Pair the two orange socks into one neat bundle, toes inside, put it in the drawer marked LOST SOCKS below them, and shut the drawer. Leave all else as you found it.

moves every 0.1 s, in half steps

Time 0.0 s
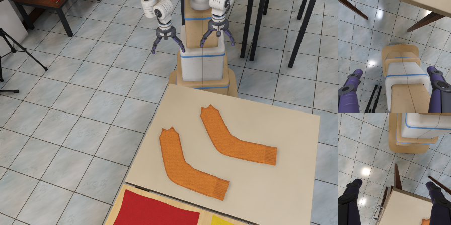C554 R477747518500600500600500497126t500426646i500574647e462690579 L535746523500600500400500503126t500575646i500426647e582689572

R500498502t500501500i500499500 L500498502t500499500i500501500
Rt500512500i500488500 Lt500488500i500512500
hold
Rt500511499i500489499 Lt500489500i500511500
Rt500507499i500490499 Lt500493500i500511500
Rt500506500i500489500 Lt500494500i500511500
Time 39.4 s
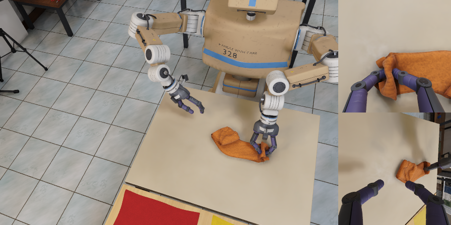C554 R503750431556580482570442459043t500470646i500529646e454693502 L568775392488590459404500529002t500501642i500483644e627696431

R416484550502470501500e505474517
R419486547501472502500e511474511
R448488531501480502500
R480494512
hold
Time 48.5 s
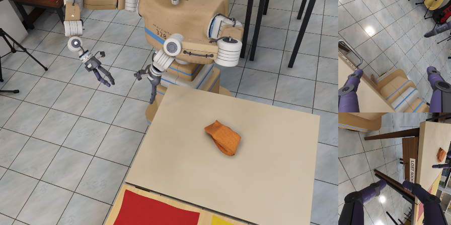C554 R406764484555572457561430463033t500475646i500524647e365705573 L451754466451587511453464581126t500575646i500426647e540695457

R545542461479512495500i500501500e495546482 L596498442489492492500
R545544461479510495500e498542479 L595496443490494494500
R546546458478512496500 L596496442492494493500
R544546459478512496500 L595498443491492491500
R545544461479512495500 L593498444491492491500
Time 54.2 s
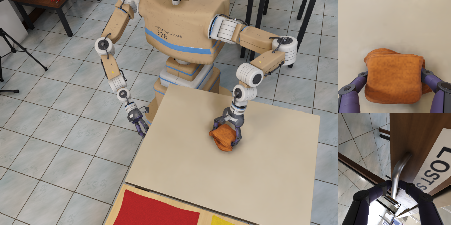C554 R446804433547542422548414483006t500489646i500511647e396751536 L534774411471592474432500574076t500550646i500458646e593708467

Rt500505500i500494500 Lt500491500i500512500
Rt500505500i500494500 Lt500491500i500512500
Rt500503498i500494497 Lt500492500i500512500
Rt500506497i500490495 Lt500488500i500512500
Rt500502498i500495497 Lt500488500i500505500
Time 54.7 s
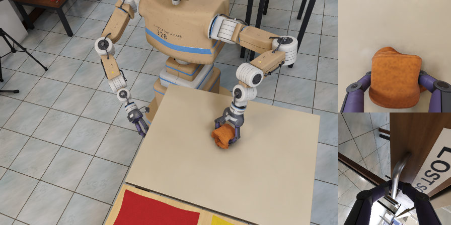C554 R446804433547542422548414483000t500493645i500505646e396751536 L534774411471592473432500574048t500538646i500474647e593708467

Rt500510495i500485492 Lt500488500i500505500
Rt500518490i500475484 Lt500488500i500504500
Rt500521488i500471480 Lt500495499i500510497
Rt500521487i500470478 Lt500484495i500529489
Rt500525484i500466474 Lt500473488i500542477
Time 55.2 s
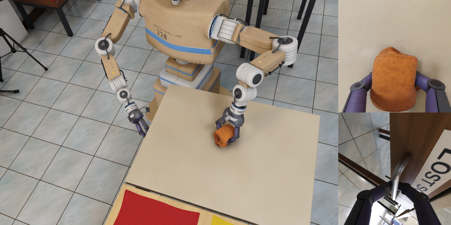C554 R447805433547542422548414483000t500495645i500502645e396751536 L534774411471592474432500574029t500525645i500480646e594708467

Rt500527482i500464471 Lt500478491i500532483
R495494503i500464471 Lt500484494i500521490
R491494505 Lt500489497i500515495
R489494506i500463471 Lt500492498i500510497
R485494506 Lt500494499i500508498
R479492507 Lt500496500i500506499
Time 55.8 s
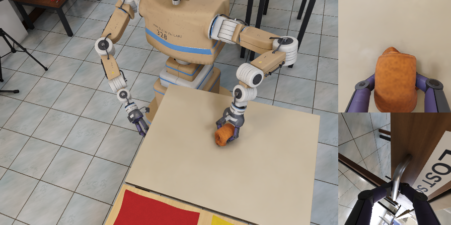C554 R447805433547542422548414483000t500498643i500499644e396751536 L534774411471592474432500573014t500521644i500490644e594708467

R475490509e490490503 Lt500497500i500503500
R465490511 Lt500498500i500502500
R460492514 Lt500498500i500502500
R450492517 Lt500499500i500502500
R443490521 Li500501500
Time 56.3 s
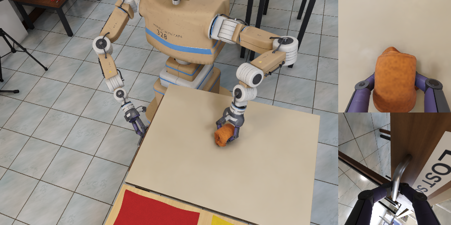C554 R442805435547542422548414483000t500498643i500499643e392750538 L534774411471592474432500574018t500521646i500487646e594707467

R430490526
R418492529
R405492534 Lt500499500
R397492536e453484536 Lt500500501i500502499
R393492538 Li500501500
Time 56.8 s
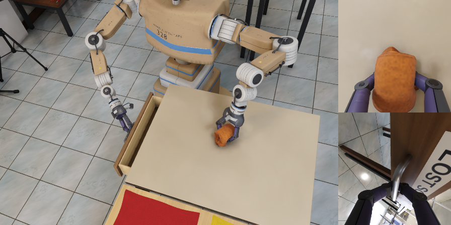C554 R424805442547542422548414483000t500498643i500499643e382748546 L534774411471592474432500574019t500521646i500486646e594707467

R393492538
R397490536
R407490533
R416490529 Li500503499
R427490525
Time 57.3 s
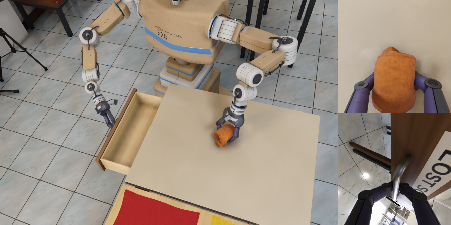C554 R403805449547542423548414483000t500498643i500499644e374747554 L534774411471592474432500574020t500521646i500485647e594708467

R440490520
R452490516
R462490513
hold
Rt500525483i500461468
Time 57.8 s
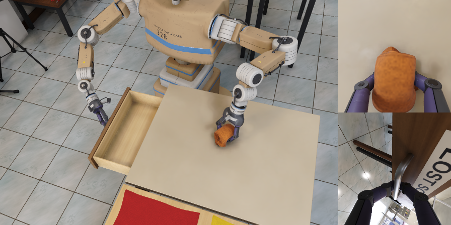C554 R395805452547542422548414483000t500498643i500505647e372747557 L534774411471592474432500574020t500521646i500485647e594708467

hold
Ri500459466
Ri500458466 L499484503
L499460503
L484438508t500499499
L458430520
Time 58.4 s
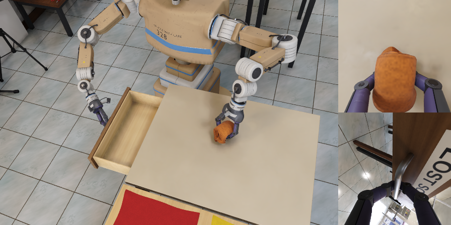C554 R395805452547542422548414483000t500497643i500506648e372747557 L533768411471592473432500574021t500523647i500485647e593705467

L434432530
L418440537499498498500
L409460541
L402480542502498499500e430460483
L396494543e423464482
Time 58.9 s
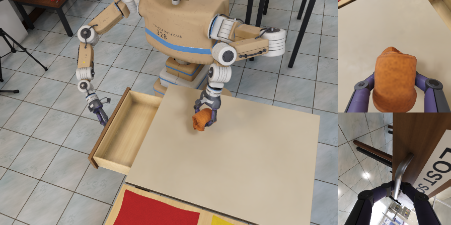C554 R395805452547542423548414483000t500497643i500506648e372747557 L510756421473592473431501572021t500523646i500486647e579693464

L398500542e421474483
L399502544e417480485
L401504543501498502500e413482489
L401504543
L399504544
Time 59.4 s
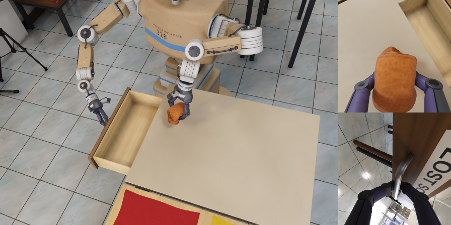C554 R395805452547542422548414483000t500497643i500506648e372746557 L483758431473593473430500572021t500523646i500486647e557687461

L399502544500500500500
L396502543
L399504544500498500500
Ri500457465 L397504545
L401506543
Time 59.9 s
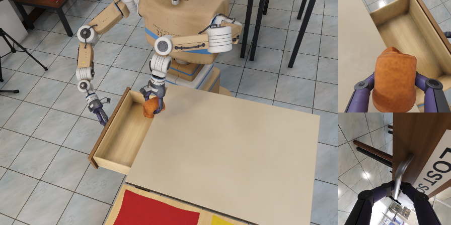C554 R395805452547542423548414483000t500497643i500506648e372746557 L459760441474593474429501571021t500523646i500486647e530686465

L401508543
L398512542
L400514541
L423512534
L463506520
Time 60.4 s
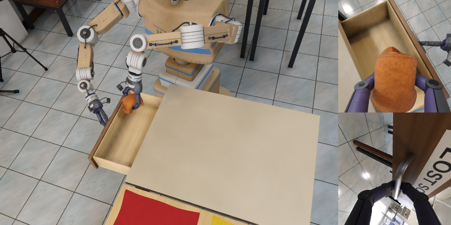C554 R395805452547542423548414483000t500498643i500506648e372746557 L433763452474593474429500571021t500523646i500486647e506690476

hold
hold
hold
L503496501
L503498501
L503528501500498500500
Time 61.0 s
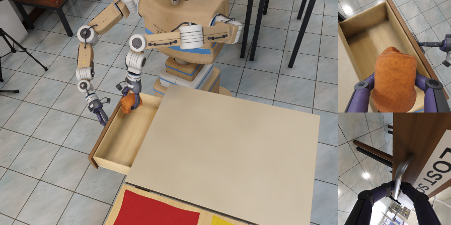C554 R395805452547542422548414483000t500497643i500506648e372746557 L433764452474593473429500571021t500523646i500486647e505691477

L503568501
L503592501
L503596501
L502592504
L502596504
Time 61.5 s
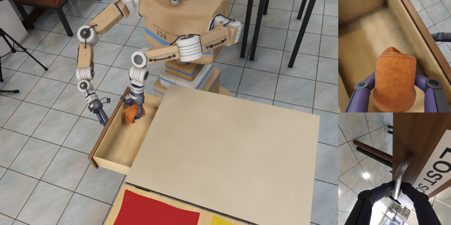C554 R395805452547542423548414483000t500497643i500506648e372746557 L433786451474593473429500570021t500523646i500486647e502703472

L504582503
L503566501
L503550501
L501538502
L502522504
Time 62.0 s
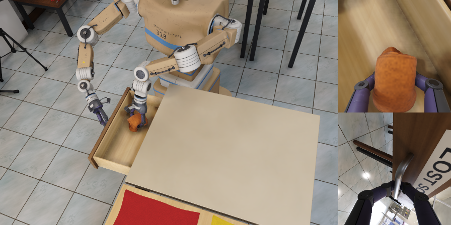C554 R395805452547542423548414483000t500497643i500506648e372746557 L433803452474593473429500570021t500523646i500486647e500714470

L503506501
hold
hold
hold
Lt500507502i500493502
Lt500527504i500468504
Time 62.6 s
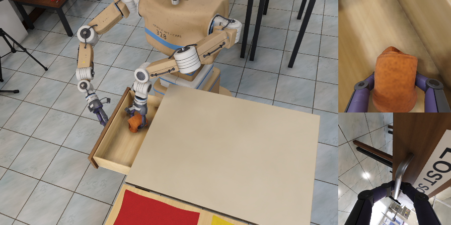C554 R395805452547542422548414483000t500497643i500506648e372746557 L433804451474593473429500570027t500526647i500483648e500714470

Lt500540502i500449501
Lt500539498i500449498
Lt500526496i500454492
Li500472491
Li500494498
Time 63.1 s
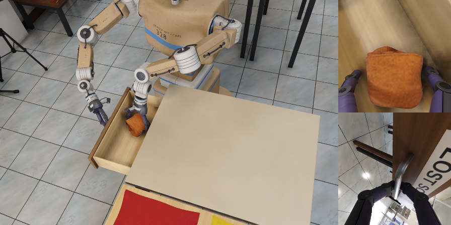C554 R395805452547542423548414483000t500497643i500506648e372746557 L433804451474593473429500570126t500571646i500422644e500715470

Li500505501
Lt500499500i500508503
L501494502i500506502
L501480502
L502460504
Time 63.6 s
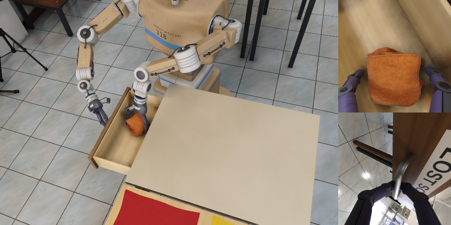C554 R395805452547542423548414483000t500497643i500506648e372746557 L433802452474593473429500570125t500571646i500430647e500714470

L504440503
L503426501
L503412501
L503402501
L504398503
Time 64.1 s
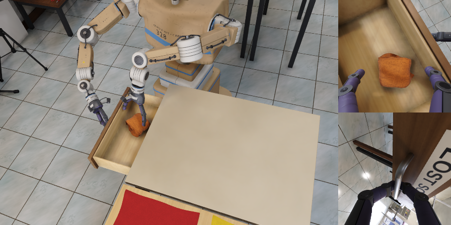C554 R395805452547542422548414483000t500497643i500506648e372746557 L433784451474593473429500570124t500570646i500430647e503702471

L502394504
L517402502
L535412502
L563432503e558452490
L585454503e577458475
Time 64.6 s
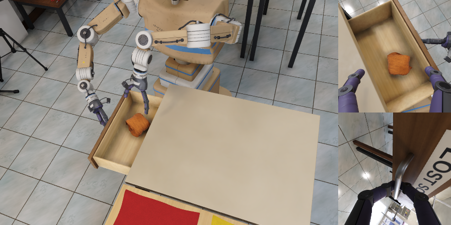C554 R395805452547542422548414483000t500498643i500506648e372747557 L442759452473593473429500570124t500570646i500430647e512687473

L597468503
L599472504
L601474503e591480479
L598474502e591474493
L569482502e564482500
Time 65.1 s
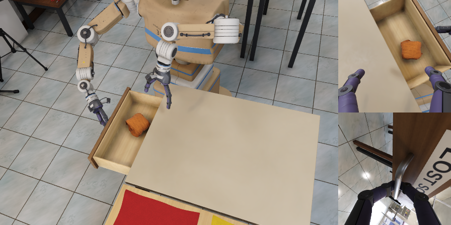C554 R395805452547542422548414483000t500497643i500506648e372746557 L467752452473592473429500570124t500570646i500430647e537679468

L530492505e523494501
hold
hold
L501498502
hold
R496490500
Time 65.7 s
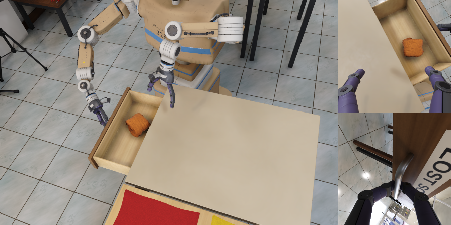C554 R395805452547542422548414483000t500497643i500506648e372747557 L468752452474593473429500570124t500570646i500430647e540678468

R509490495
R527490490
R552490482
R571492476e523498470
R595492470
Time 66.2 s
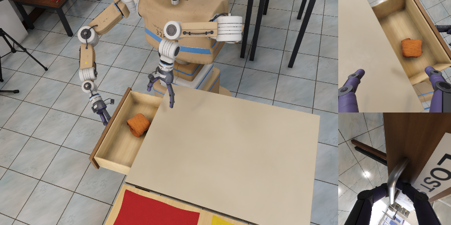C554 R401805449545542421548414482000t500497644i500505647e373746555 L467752452474593473429501570124t500570646i500430647e540678468

R612492464
R620494462500498500500
R617492461
R614494463
R607494466e558506451
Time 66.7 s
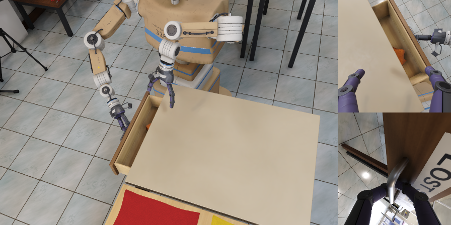C554 R426805440545542421548414482000t500497644i500505647e383749545 L468752452474593473429500570124t500570646i500430647e540678468

R597494469
R589492471t500526483
R582492475
R568494480
R559494483
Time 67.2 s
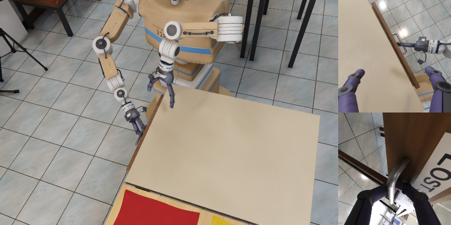C554 R442805434545542421548414482000t500497644i500505647e394750537 L468752452474593473429500570124t500570646i500430647e540678468

R548492488
R540492490
R532494492
R529494494
R523494497
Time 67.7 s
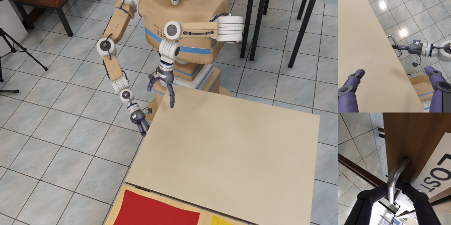C554 R449805432545542421548414482000t500496644i500505647e399751535 L468752452474593473429500570124t500570646i500430647e540678468

R520494496i500459466
hold
hold
R505494502t500524484i500461469
R492494506t500509494i500479485
R485494510t500487501i500507497
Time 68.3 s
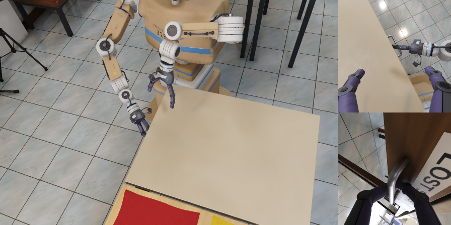C554 R449805432546542422548414483000t500496643i500506647e398751535 L468752452474593473429500570124t500570646i500430647e540678468

R481494510t500476503i500522500
R485496510t500476503i500522501
R491496509t500485502
R494494510t500495500
R491490514
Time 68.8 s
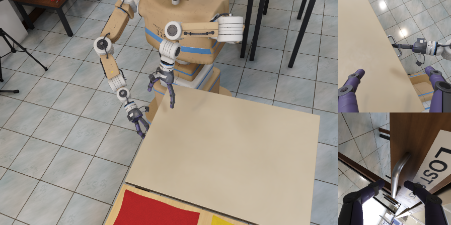C554 R446804434546542422548414483039t500471646i500527647e395750537 L468752452474593473429500570124t500570646i500430647e540678468

R482480530e467480515
R472470549
R454458563
R440450570
R432442572
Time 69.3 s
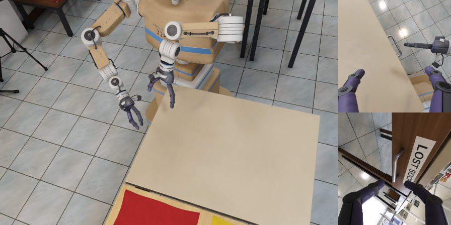C554 R435795448546542421548414482039t500472646i500528647e380743546 L468752452474593473429500570124t500570646i500430647e540678468

R435444570e434454564
R460464544
hold
hold
hold
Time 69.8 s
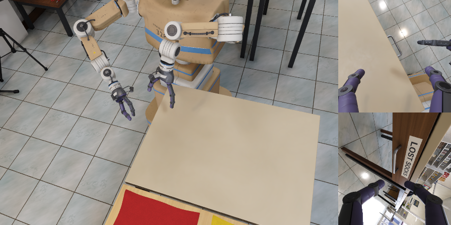C554 R428789455546542422548414483039t500472646i500528647e370737556 L468752452474593473429500570124t500570646i500430647e540678468

hold
R502496504
hold
hold
hold
hold
